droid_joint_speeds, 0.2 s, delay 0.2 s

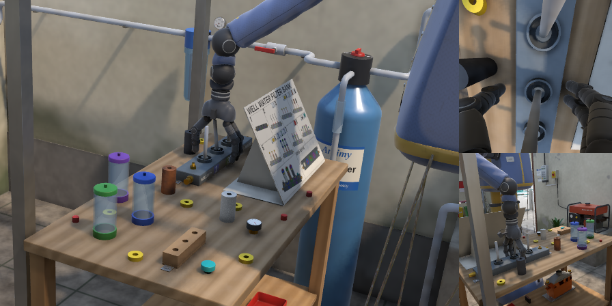R joints 87 44 -125 80 -52 4 -53, 804 -442 40, 2 1 -100, -100 -2 -2, 115, tips 0 -70 177, 15 68 178, -15 68 178. Torso joints 885. Base. Camera -21 1427 798, 36 -87 -35, -91 -41 8

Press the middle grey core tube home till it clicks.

[0.16, 0.09, 0.06, 0.17, -0.11, -0.03, 0.03, 0.24, 0.000, 0.000, 0.000, 0.000, 0.000, 0.000, 0.000, 0.000, 0.000, -0.002, 0.000, 0.000, 0.00]
